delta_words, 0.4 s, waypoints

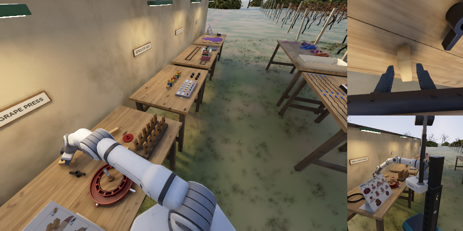R -686 789 447, -50 86 -6, 13 0 -99, 43. Base. Camera 844, 0 67 75, 100 0 0

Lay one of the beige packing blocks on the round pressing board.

R down 19 tipaway 0 B500500500
